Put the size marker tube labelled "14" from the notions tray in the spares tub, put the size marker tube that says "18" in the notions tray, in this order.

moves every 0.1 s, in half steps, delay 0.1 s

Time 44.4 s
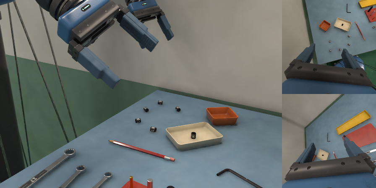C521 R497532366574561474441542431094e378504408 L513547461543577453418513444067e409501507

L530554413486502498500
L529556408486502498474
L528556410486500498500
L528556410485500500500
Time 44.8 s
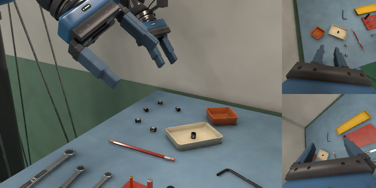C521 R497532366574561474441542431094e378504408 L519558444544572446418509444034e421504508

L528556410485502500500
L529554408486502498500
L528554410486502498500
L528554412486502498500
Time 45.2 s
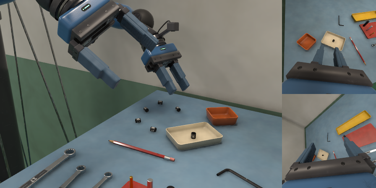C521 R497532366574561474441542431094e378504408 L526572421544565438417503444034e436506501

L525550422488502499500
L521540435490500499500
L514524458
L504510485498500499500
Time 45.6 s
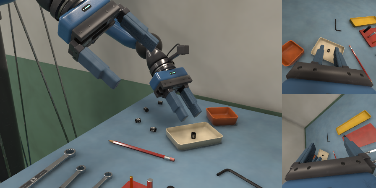C521 R497532366574561474441542431094e378504408 L530579409544560434417500444034e449505491

hold
hold
L500500500
L504514495
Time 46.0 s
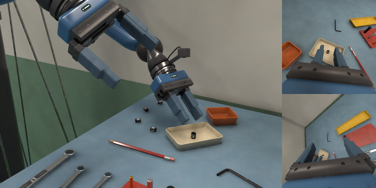C521 R497532366574561474441542431094e378504408 L530579409544560434417500445034e449505491

L507528490
L508532488
L507528490
L504522493
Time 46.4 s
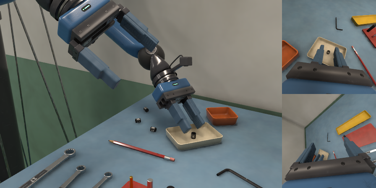C521 R497532366574561474441542431094e378504408 L532586407544560433417500445034e455503486

L502516494
hold
L500502500
hold
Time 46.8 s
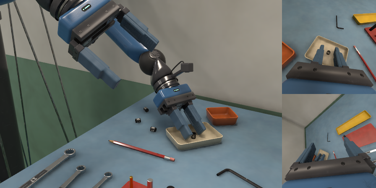C521 R497532366574561474441542431094e378504408 L532588406544560433417500445034e458502484

L500500500500500500474
hold
hold
hold
hold
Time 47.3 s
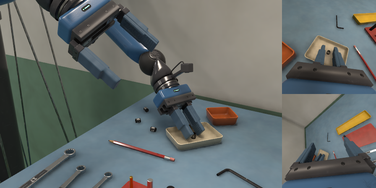C521 R497532366574561474441542431094e378504408 L532588406544560434417500445012e458502484

hold
hold
hold
L498480506496498499500
L496462513492496500500
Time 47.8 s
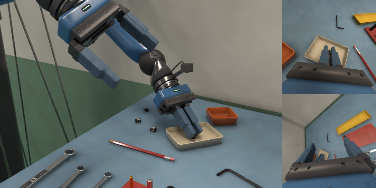C521 R497532366574561474441542431094e378504408 L532586406545559433417500444011e456502485

L499462518486488498500
L507468519480478496500
L518476524483472493500
L529480529491470489500
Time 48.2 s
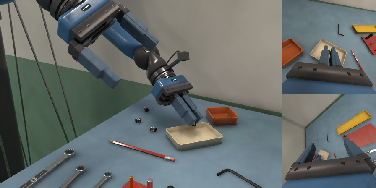C521 R497532366575561474441542431094e378504408 L535579412558549435428495431011e450504491

L535488535501468488500
L539492538508468486500
L541496539512468487500
L541500539511468491500
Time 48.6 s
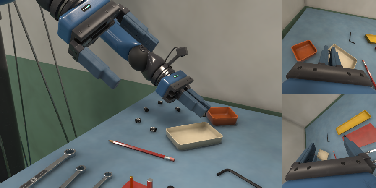C521 R497532366574561474441542431094e378504408 L543577420576546454446506416011e449505491

L539504538510466495500
L535504535508464500500
L531506530505464506500
L528506527501466511500
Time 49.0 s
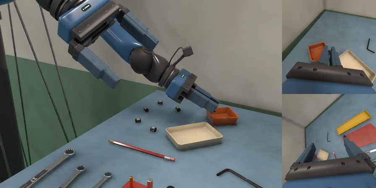C521 R497532366574561474441542431094e378504408 L550578427584548475467509406011e453503486

L522504525497468516500
L518506524494470519500
L517504520492472521500
L513506518492474521500
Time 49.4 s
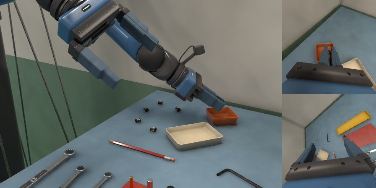C521 R497532366574561474441542431094e378504408 L554580432581559492489503401011e458501482

L508502509496484513500
hold
L500498500500500500500
hold
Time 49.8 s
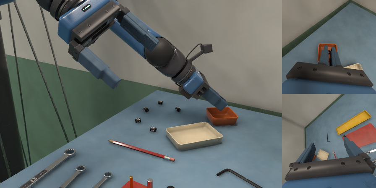C521 R497532366574561474441542431094e378504408 L555580433577563497496500400011e459501481

L500502500
L504514499
L511526499
L513530500
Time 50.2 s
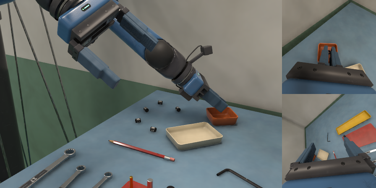C521 R497532366574561474441542431094e378504408 L556583433578563497496500400011e462499478

L511526499
L508518500
L504512499
L502506501
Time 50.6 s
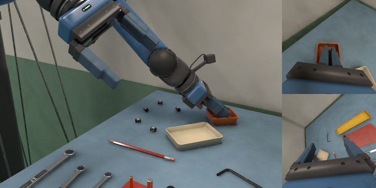C521 R497532366574561474441542431094e378504408 L559587433578563497495500400011e469495473

hold
L500500500
hold
hold
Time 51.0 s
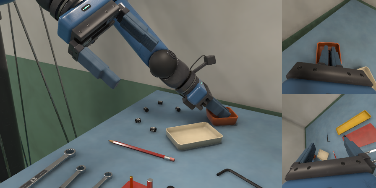C521 R497532366574561474441542431094e378504408 L559588433578563497495500400011e470495473

L500500500500500500510
hold
hold
hold
hold
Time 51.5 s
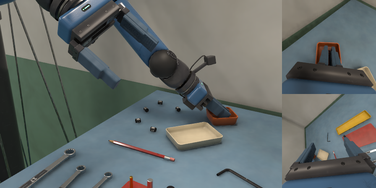C521 R497532366574561474441542431094e378504408 L559588433578563497495500400022e470495472

hold
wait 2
L492482500
L482464499500502500500
L459458496499508498500
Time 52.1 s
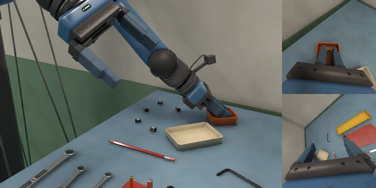C521 R497532366574561474441542431094e378504408 L557584433577563496495500400021e463499478

L433460487499514496500
L410472480499520496511
L402488473499522496500
L398500470499522496500
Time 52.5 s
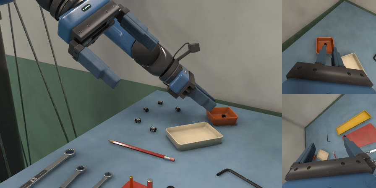C521 R497532366575561474441542431094e378504408 L542578430578561487484500401021e446505490

L399504468499522496500
L398506470499522496500
L400506471499522496500
L410506474499518498500
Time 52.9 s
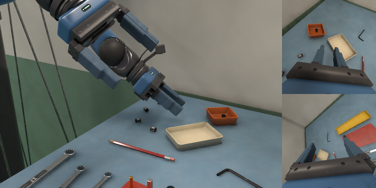C521 R497532366574561474441542431094e378504408 L519579423577559474468500405032e438506499

L423506478499516498500
L448504485499512498500
L479502494
L496502499
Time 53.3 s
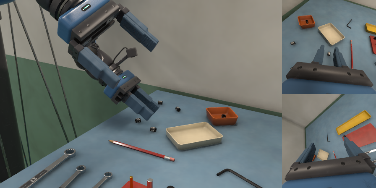C521 R497532366574561474441542431094e378504408 L505580419575557466459500409032e436506503

hold
hold
L505516497
L510530495
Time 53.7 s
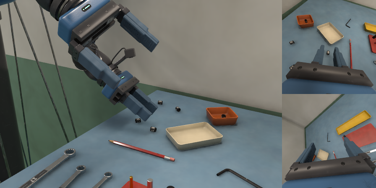C521 R497532366574561474441542431094e378504408 L506581419575557466459500409032e436506502

L512530493
L510528493
L508522494
L505516497
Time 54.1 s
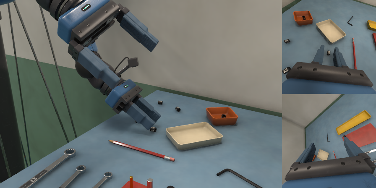C521 R497532366574561474441542431094e378504408 L508588417575557466459500409032e439506496

L502508499
hold
hold
L500498500500500500476
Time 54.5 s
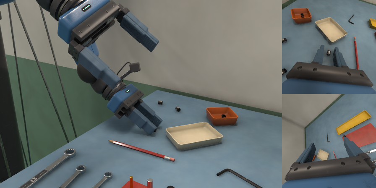C521 R497532366574561474441542431094e378504408 L508589417575557466459500409032e439506494

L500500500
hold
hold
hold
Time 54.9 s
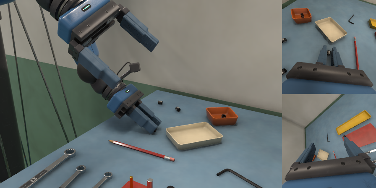C521 R497532366574561474441542431094e378504408 L508589417575557466459500409012e439506494

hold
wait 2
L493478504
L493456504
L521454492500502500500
